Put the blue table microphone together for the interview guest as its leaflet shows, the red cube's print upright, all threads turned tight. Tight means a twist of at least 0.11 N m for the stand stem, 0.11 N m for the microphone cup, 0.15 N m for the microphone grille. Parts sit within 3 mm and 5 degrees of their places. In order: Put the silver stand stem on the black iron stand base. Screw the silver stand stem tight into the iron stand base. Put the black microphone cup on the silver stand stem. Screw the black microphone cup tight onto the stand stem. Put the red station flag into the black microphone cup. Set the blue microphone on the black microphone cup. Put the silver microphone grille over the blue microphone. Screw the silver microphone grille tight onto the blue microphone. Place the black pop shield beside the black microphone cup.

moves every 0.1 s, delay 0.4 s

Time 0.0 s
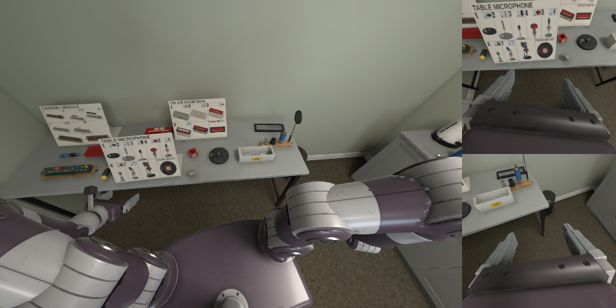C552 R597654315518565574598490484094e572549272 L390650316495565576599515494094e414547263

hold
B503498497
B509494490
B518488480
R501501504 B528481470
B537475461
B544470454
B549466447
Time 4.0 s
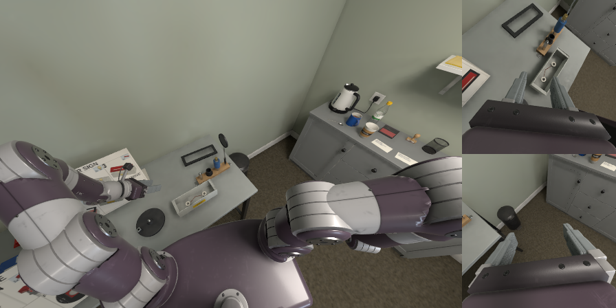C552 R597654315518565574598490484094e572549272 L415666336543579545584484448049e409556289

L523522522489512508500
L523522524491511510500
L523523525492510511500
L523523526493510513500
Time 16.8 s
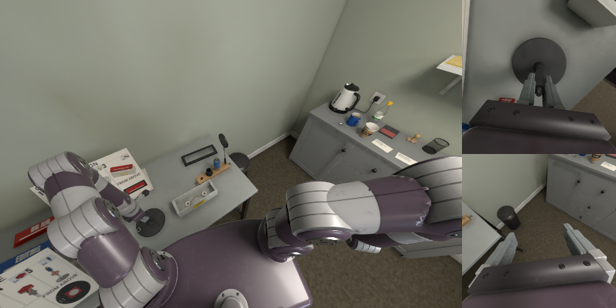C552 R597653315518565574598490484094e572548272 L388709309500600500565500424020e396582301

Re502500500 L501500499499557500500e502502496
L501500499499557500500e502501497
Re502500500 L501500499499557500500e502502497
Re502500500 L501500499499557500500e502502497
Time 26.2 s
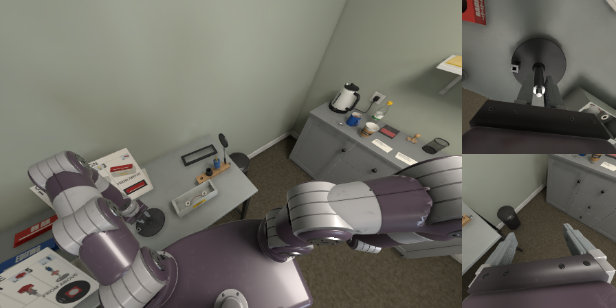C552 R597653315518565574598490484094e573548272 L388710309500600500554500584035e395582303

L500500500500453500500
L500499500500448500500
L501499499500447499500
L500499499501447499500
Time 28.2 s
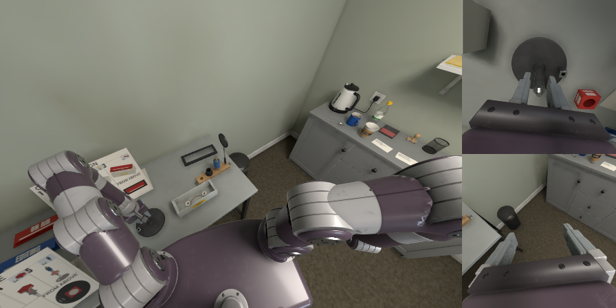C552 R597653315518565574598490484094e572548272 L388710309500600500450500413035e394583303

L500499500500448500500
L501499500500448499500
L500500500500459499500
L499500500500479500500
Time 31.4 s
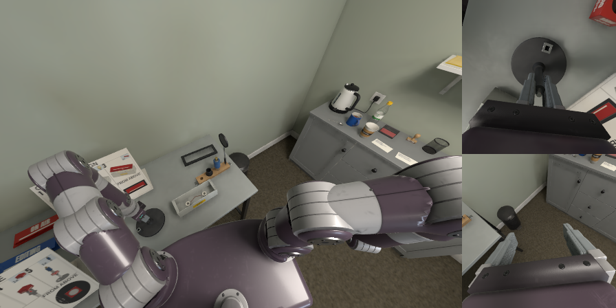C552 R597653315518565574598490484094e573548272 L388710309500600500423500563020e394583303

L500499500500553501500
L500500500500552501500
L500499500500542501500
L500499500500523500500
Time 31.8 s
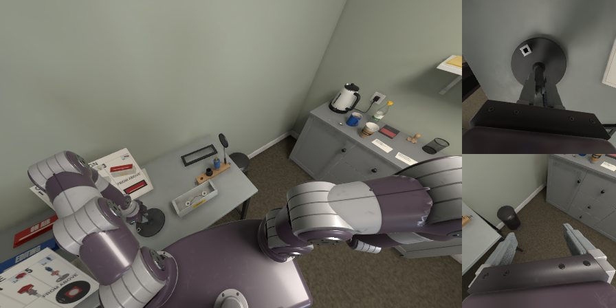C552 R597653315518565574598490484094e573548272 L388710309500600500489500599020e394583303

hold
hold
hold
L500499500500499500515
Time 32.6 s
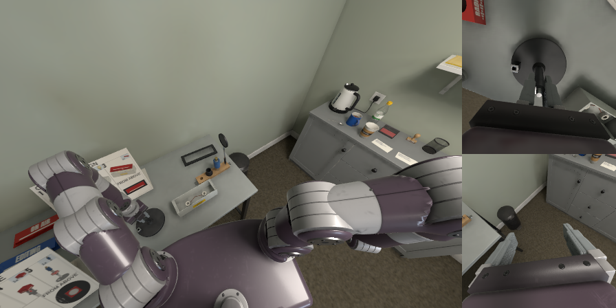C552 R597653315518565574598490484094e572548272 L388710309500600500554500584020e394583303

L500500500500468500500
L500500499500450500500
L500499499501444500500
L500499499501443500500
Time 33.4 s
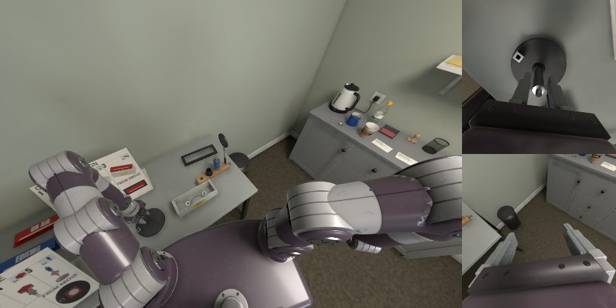C552 R597653315518565574598490484094e572548272 L388710309500600500486500599035e395583302

L500500499500443500500
L500499499501444500500
L501499499501444500500
L501499499500444499500
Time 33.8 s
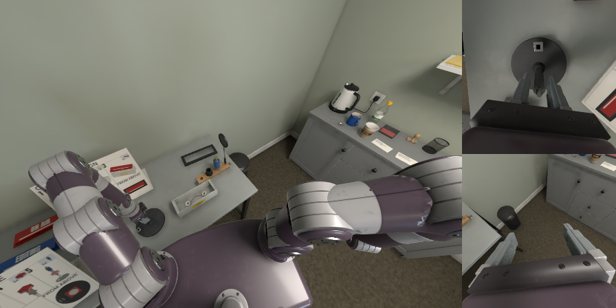C552 R597653315518565574598490484094e572548272 L388710309500600500417500556035e394583303

L500500499500443499500
L500500500500443500500
L500500500501444500500
L500499500500444500500
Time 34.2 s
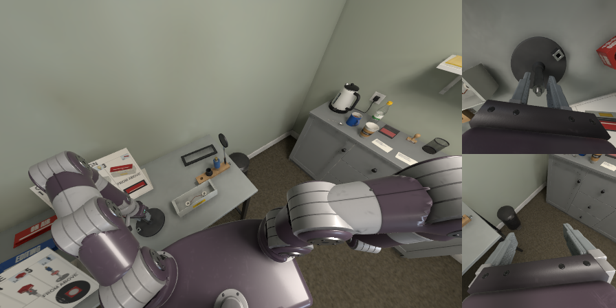C552 R597653315518565574598490484094e572548272 L388710309500600500403500477035e395583303

L500499500500444499500
L500499500500444499500
L499499500501443500500
L500499500500443500500
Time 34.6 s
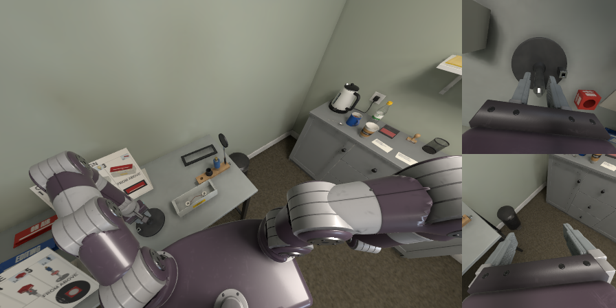C552 R597653315518565574598490484094e572548272 L388710309500600500451500413035e395583303

L500499500500444500500
L500500500500455500500
L500500500500476500500
L500499500501493500500
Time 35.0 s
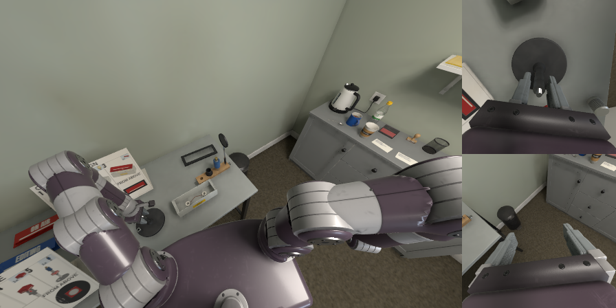C552 R597653315518565574598490484094e572548272 L388710309500600500532500405035e394583303

hold
L500499499500501500466
hold
L500500500500500500500
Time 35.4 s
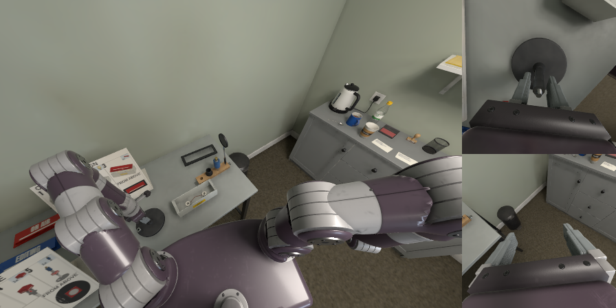C552 R597653315518565574598490484094e572548272 L388710309500600499575500434035e394583303

hold
L500499500500511500500
L500500500500532500500
L500500500500549500500
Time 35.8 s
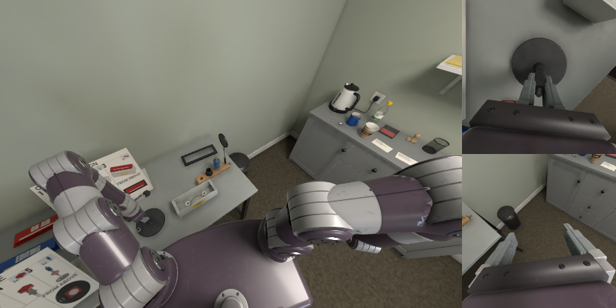C552 R597653315518565574598490484094e572548272 L388710309500600500575500434020e394583303

L500500500500556500500
L500500500500557501500
L500500500500557501500
L500500500500557501500
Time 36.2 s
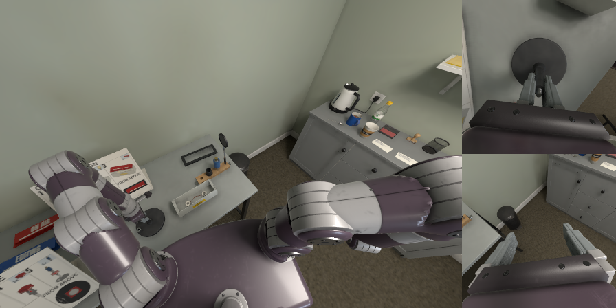C552 R597653315518565574598490484094e572548272 L388710309500600500552500415020e394583303

L500500500500557501500
L500500500500556501500
L500500500500554501500
L500500500500554501500
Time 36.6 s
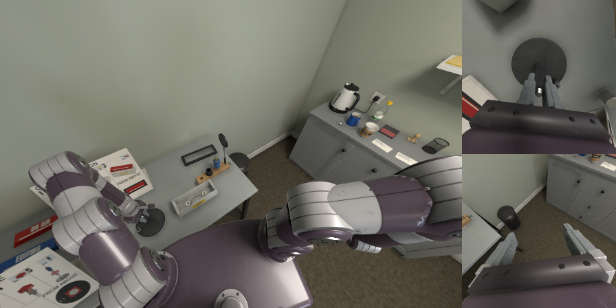C552 R597653315518565574598490484094e572548272 L388710309501600500472500404020e394583303

L500500500500555501500
L500500500500556500500
L500500500500557500500
L500500501500557501500
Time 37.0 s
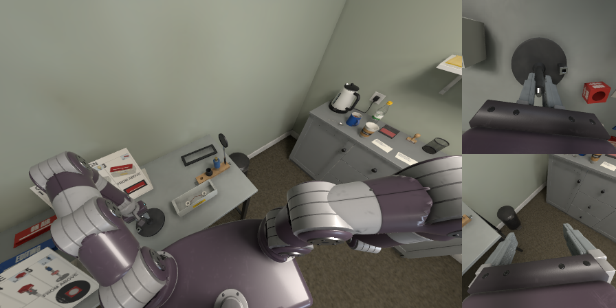C552 R597653315518565574598490484094e572548272 L388710309500600500411500454020e395583303

L500500501500556501500
L500500500500556501500
L500499500500557501500
L500499500500557501500
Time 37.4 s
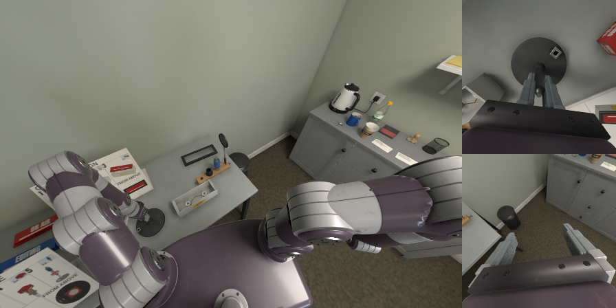C552 R597653315518565574598490484094e573548272 L388710309500600500406500534020e394583303

L500499500500556501500
L500499500500556501500
L500499500500557501500
L500499500500548501500
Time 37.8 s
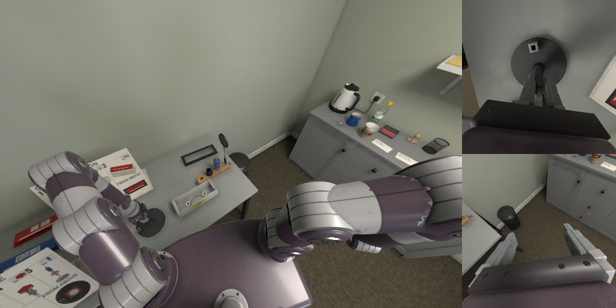C552 R597653315518565574598490484094e573548272 L388710308501600500462500592020e395583302

L500499500500527501500
hold
L500499500500500500500
hold
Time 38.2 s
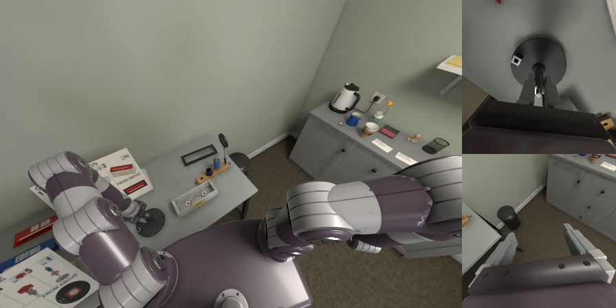C552 R597653315518565574598490484094e573548272 L388710309500600500541500591020e394583302

hold
hold
L500499500500499500515
hold
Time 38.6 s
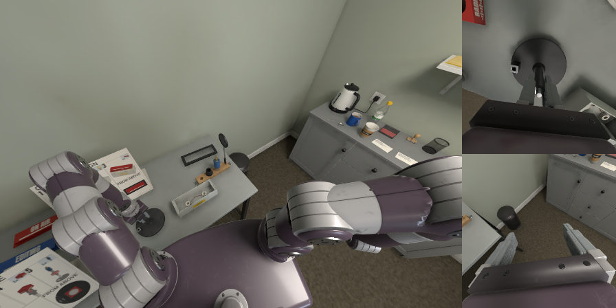C552 R597653315518565574598490484094e573548272 L388710309500600500555500584020e394583303

hold
L501500499500500500500
L501500499500492500500
L500500500500471500500
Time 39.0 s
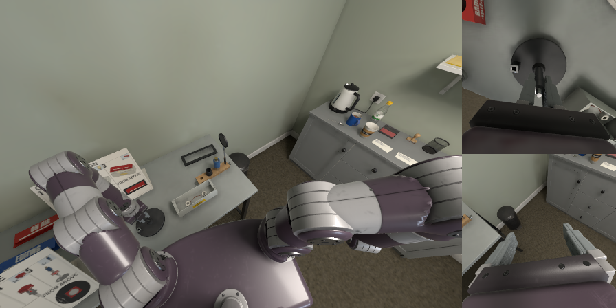C552 R597653315518565574598490484094e572548272 L388710309500600500554500584035e394583303

L499499500500452500500
L500499500501445500500
L500499499501444500500
L500499499500444500500
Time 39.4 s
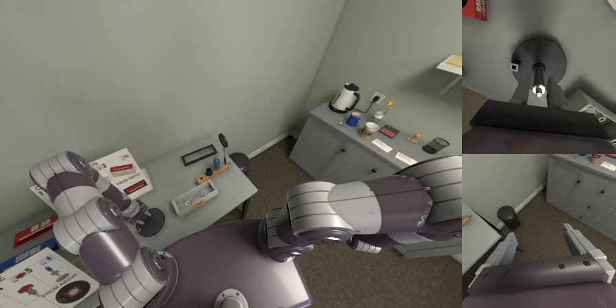C552 R597653315518565574598490484094e572548272 L388710309500600500538500592035e394583303

L501500499500444499500
L501500500500444499500
L500500499500444499500
L500499499500444500500
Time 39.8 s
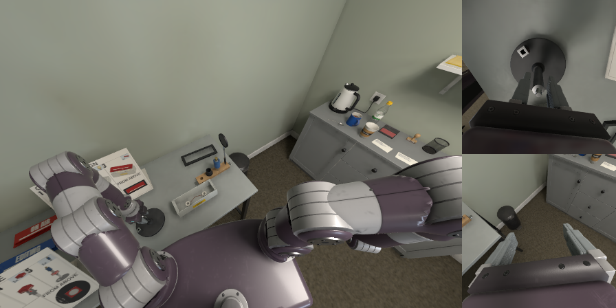C552 R597653315518565574598490484094e572548272 L388710309500600500459500591035e395583303

L500500499501444500500
L501500500501445500500
L501500499500445500500
L500499499500445500500
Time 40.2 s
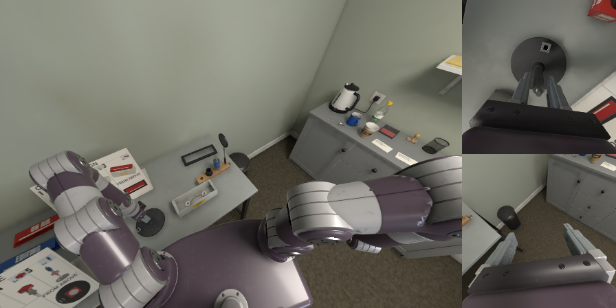C552 R597653315518565574598490484094e572548272 L388710309500600500405500532035e394583303

L500499499500444499500
L500499499500444499500
L500500500500444500500
L500500500501445500500
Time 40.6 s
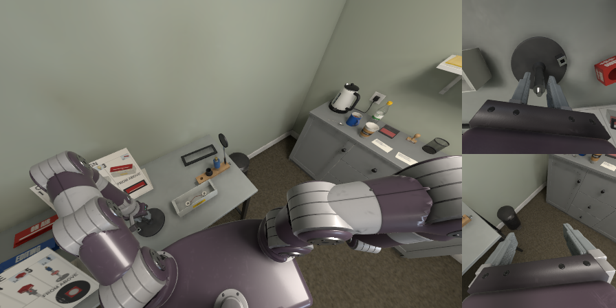C552 R597653315518565574598490484094e572548272 L388710309500600500412500453035e394583303

L500499500500445500500
L500498500500444500500
L500499500500444500500
L499500500501445500500
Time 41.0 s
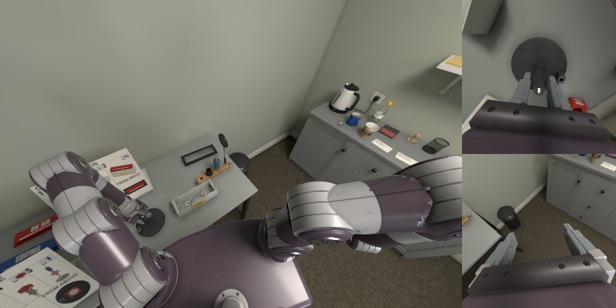C552 R597653315518565574598490484094e572548272 L388711309500600500474500403035e394583303

L500500500501453500500
L500499500501474500500
L500499500500492500500
hold
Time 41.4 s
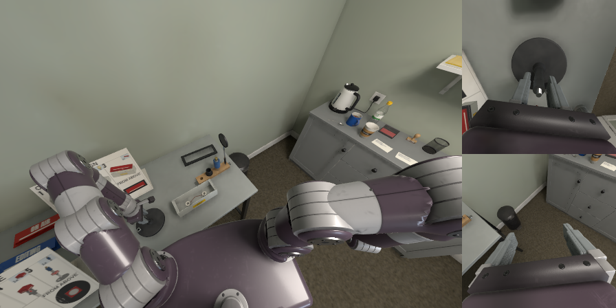C552 R597653315518565574598490484094e572548272 L388710309500600500553500415035e394583303

L500499500500501500466
hold
hold
L500500500500500500500
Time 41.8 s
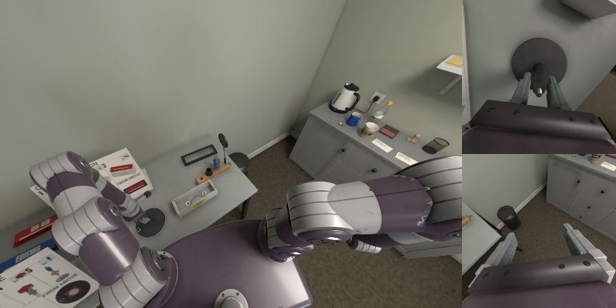C552 R597653315518565574598490484094e572548272 L388710309500600500571500430035e394583303

L500500500500508500500
L500500500500529500500
L500500500500548500500
L500500500500556500500
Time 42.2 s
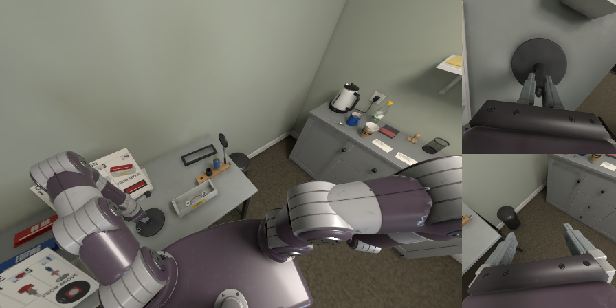C552 R597653315518565574598490484094e572548272 L388710309500600500571500429020e394583303

L499500500500557500500
L499500500500556500500
L499500500500556501500
L499500500500556501500
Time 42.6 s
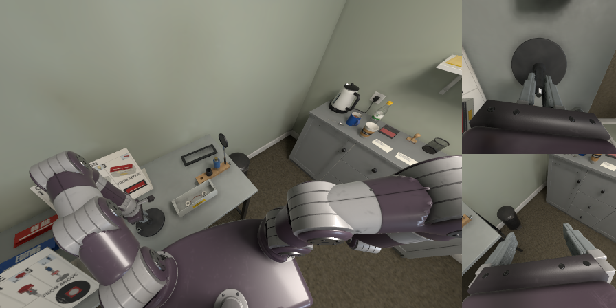C552 R597653315518565574598490484094e572548272 L388710309500600500521500402020e394583303

L499500500500556501500
L500500500500556501500
L500500501500556501500
L500500501500556500500
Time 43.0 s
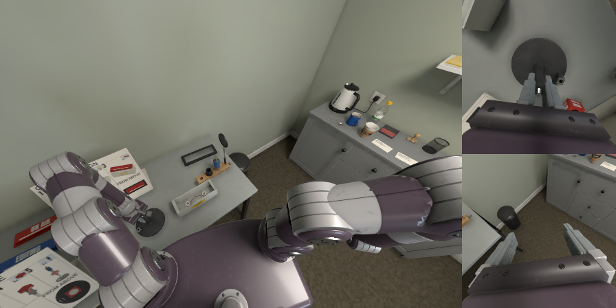C552 R597653315518565574598490484094e572548272 L388710309501600500443500418020e394583303

L500500501500556500500
L500500501500556501500
L500500501500556501500
L500500501500556501500
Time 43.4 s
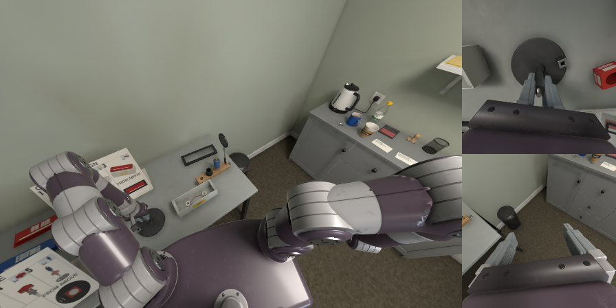C552 R597653315518565574598490484094e573548272 L388710309500600500401500486020e395583303

L500500501500556501500
L500500501500556501500
L500500501500556501500
L500500501500556501500
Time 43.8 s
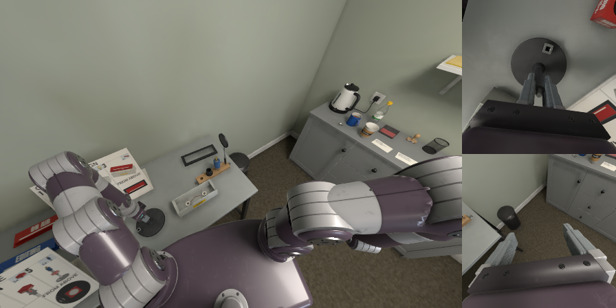C552 R597653315518565574598490484094e573548272 L388711309500600500422500562020e395583303

L501500500500556501500
L501500500500556501500
L501500500500548501500
L501500500500527501500
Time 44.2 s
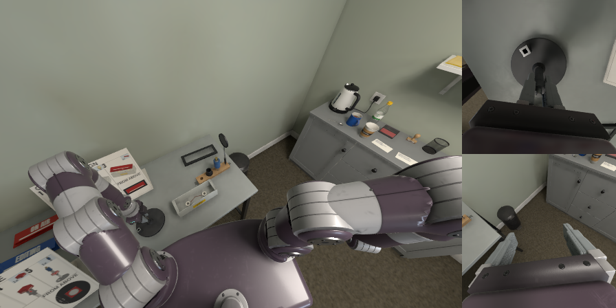C552 R597653315518565574598490484094e573548272 L388711309501600500492500600020e394583303

L501500500500509500500
hold
hold
hold
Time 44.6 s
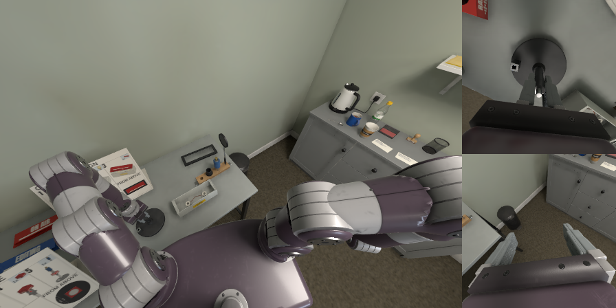C552 R597653315518565574598490484094e573548272 L388711309500600500553500585020e395583303

L501500500500499500515
hold
hold
L500499499
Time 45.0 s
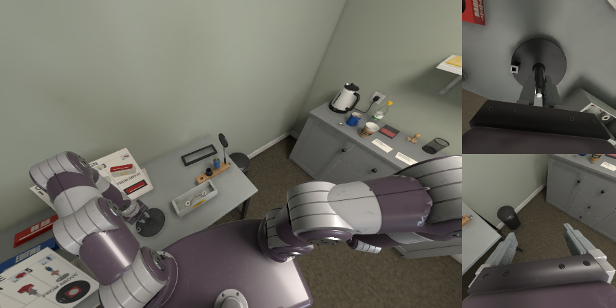C552 R597653315518565574598490484094e572548272 L388711309500600500555500584020e394583303

L500499499500492500500
L500499499500473500500
L500500500500457500500
L500500500501450500500
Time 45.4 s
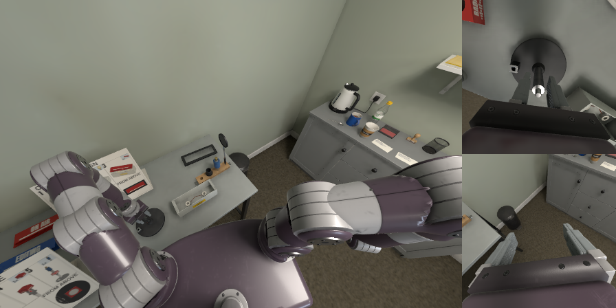C552 R597653315518565574598490484094e572548272 L388711309500600500554500584035e394583303

L500500499501449500500
L500499499500449500500
L500499499500450499500
L501499500500450499500
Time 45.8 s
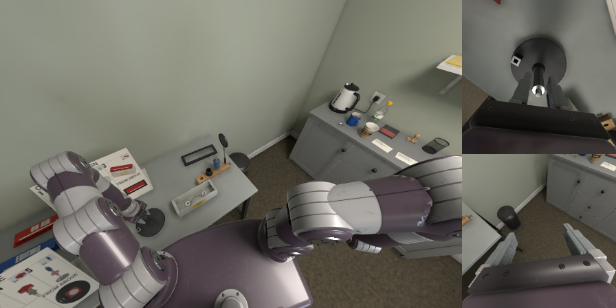C552 R597653315518565574598490484094e572548272 L388711309500600500504500600035e395584303

L500500500500450500500
L500500500500450500500
L500500499501457500500
L501499499501476500500
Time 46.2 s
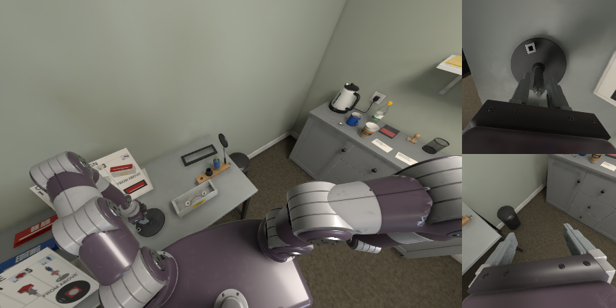C552 R597653315518565574598490484094e572548272 L388711309500600500436500577035e394583303

hold
hold
L500500500500501500466
hold
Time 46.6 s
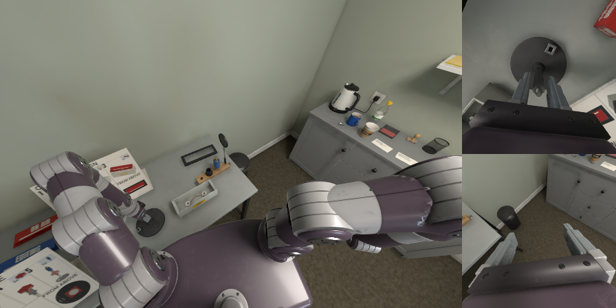C552 R597653315518565574598490484094e572548272 L388711309500600500404500529035e395583303

hold
hold
L500500499500508500500
L500500499500527500500
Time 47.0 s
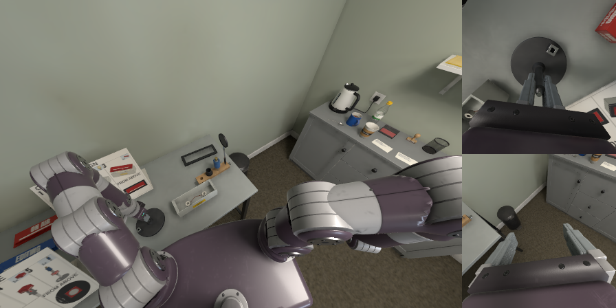C552 R597653315518565574598490484094e572548272 L388711309500600500404500529020e395583303

L500499499499543500500
L500499500499550500500
L500499500500551501500
L500499500500552501500
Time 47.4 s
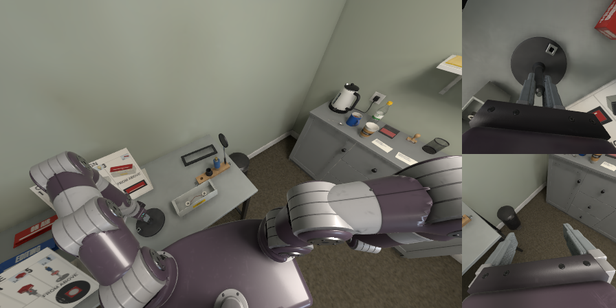C552 R597653315518565574598490484094e572548272 L388711309500600500410500544020e394583303

L499499500500552501500
L499499500500552501500
L499499500500552501500
L499499500500552501500
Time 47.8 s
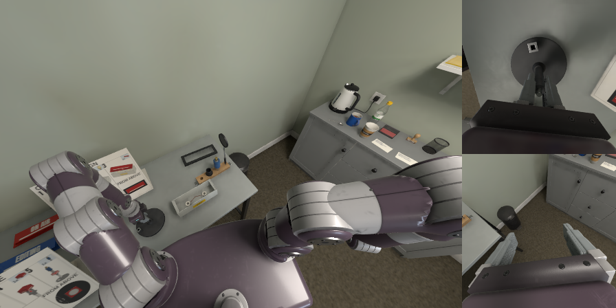C552 R597653315518565574598490484094e573548272 L388711309501600500462500592020e394583303

L499499500500545500500
L499499500500526500500
hold
L500499500
